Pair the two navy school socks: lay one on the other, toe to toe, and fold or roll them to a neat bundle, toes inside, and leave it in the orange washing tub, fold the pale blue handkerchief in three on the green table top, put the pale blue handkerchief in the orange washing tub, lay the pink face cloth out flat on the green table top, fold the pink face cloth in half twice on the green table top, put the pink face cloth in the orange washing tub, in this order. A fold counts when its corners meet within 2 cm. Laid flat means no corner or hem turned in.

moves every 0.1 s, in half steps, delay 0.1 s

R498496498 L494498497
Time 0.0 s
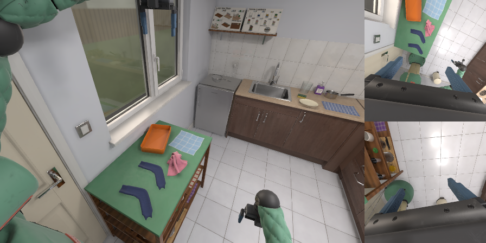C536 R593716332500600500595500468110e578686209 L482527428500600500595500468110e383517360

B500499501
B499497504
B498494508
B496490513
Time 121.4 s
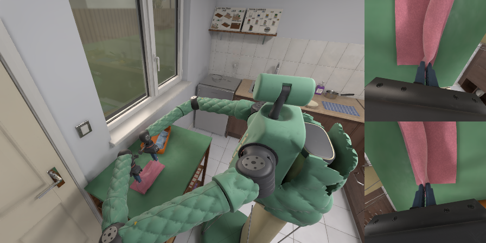C536 R461742454531594484415534540005e540666543 L439741408530594485585466460005e455663297

L500498500
hold
hold
hold
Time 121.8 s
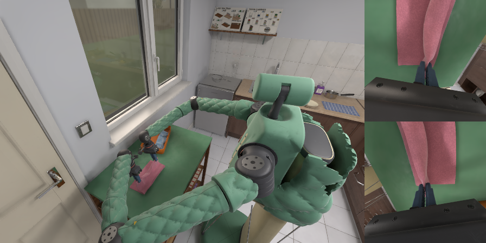C536 R461742454531594484415535540005e539666543 L438742408530594485585466460005e455663297

hold
R491516507496500496500 L493516505497500494500
R481534512493498489500 L487536511493498489500
R477546514491498485500 L482546514491498487500
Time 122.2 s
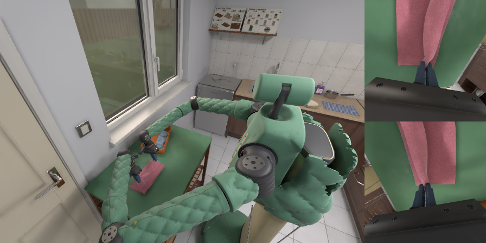C536 R460743454531593483415536540005e539667542 L438743408532593484585464461005e455664298

R479544514493498487500 L482542514491498487500
R485536511493498489500 L485534509493500489500
R489522509495498493500 L491524507495500493500
R497510506498500496500 L498510504496500496500
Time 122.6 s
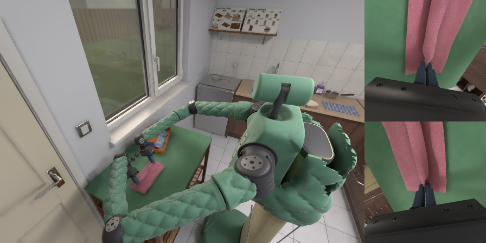C536 R455753457541589479419546536005e536673536 L433753411541589479581454464005e454669307

R502502502
R502498500500500500500
hold
hold
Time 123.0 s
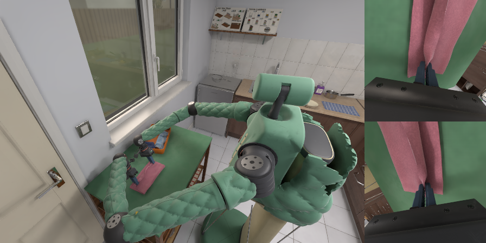C536 R454755457543588478420548536005e536675535 L433754411543588478580452465005e454670309

hold
R504496500
R504494500 L504496498
hold
hold
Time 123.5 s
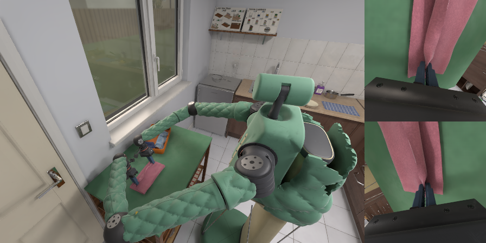C536 R454754457543588478420548535005e536674535 L433754411543588478580452465005e454670309

hold
R504498500500500500540 L504496500500500500540
R504498500500500500540 L504496500500500502540
R502496500500500500540 L504498500500500502537
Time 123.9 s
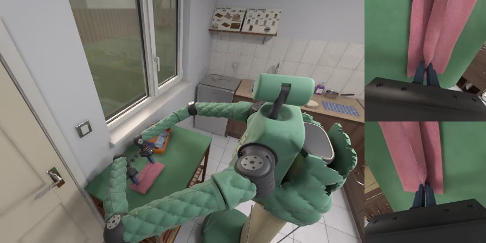C536 R454754457543588478420548535005e536674535 L433754411543588478580452465009e454670309

R502496500500500500535 L502498502500500500500
L498504502
hold
hold
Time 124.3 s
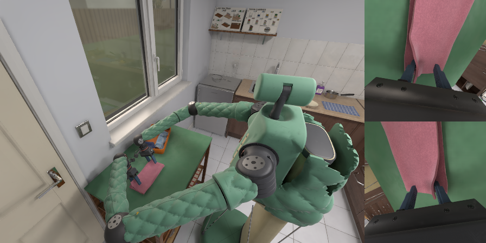C536 R454753457543588478420548535044e535674534 L434753411542588478580452465044e454670309

hold
R500500504e491498491 L498500502
R491474507e490484495 L491478505
R487442511e492472501 L485454509
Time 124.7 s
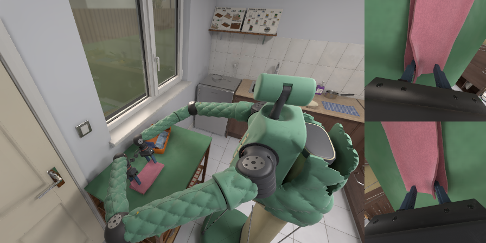C536 R454753457543588478420548535045e535674534 L433753411543588477580452465045e454670310

R501406512500500502500e497460514 L491442507500496502500
R525392515502500504500e511454531 L506446503497490506500
R552414525505500513500e533460550 L514456499492466519500e497480488
R571452535510500517500e552472561 L516466500487442531500e502480480
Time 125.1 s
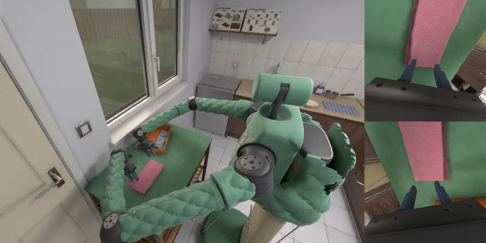C536 R455735460541589479419546536046e537665540 L431743412541589479584454470046e453666308

R586474547512502521500e569478569 L516470500484430535500e502484476
R590480549512502521500e575480570 L516476500487428533500e504488478
R593482552512502521500e584482569 L514476499491424533500
R594480550510500521500e584478563 L514472499493424531500
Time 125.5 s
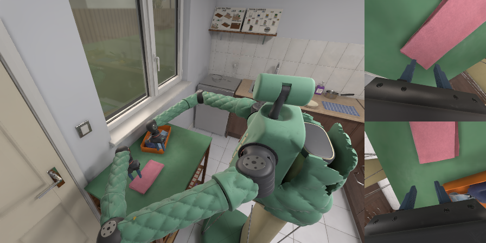C536 R473729470526596486413529540046e552658556 L435738412527596487595476521046e454661300

R596480550510500521500e592482561 L516472500497422530500
R592480549512502521500e589484553 L518472500499426526500
R584482545510502519500e584486545 L516474498502432522500
R574484540508500517500 L514478499504438520500
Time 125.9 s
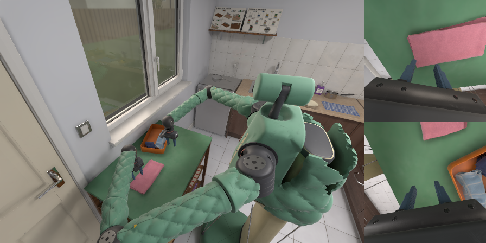C536 R492725480510599495410511543046e573653570 L438732412511599495573495569046e456658292

R563486532507500513500 L512482499504446517500
R550488525507500511500 L510486499503458512500
R529492515 L504490500501476506500
hold
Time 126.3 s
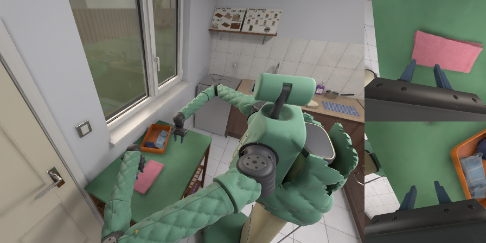C536 R503723486500600499410501543046e589650577 L439729411501600500546500589046e458658288

hold
L502498498
hold
hold
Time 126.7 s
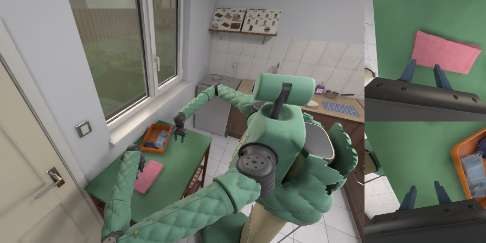C536 R504723486500600500410500543046e590650578 L439729412500600500543500590046e458658287

L504494498
R504498500
L502496498
hold
hold
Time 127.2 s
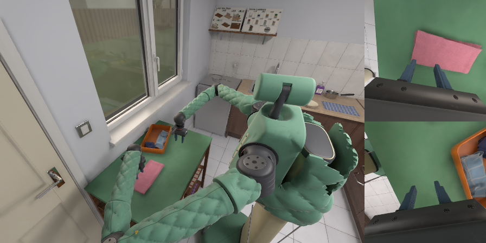C536 R504723486500600500410500543046e590650578 L440729411500600500543500590046e458657287

R502496498
L493510505500500502468
L479532514
L466552521500500500500
L457564526
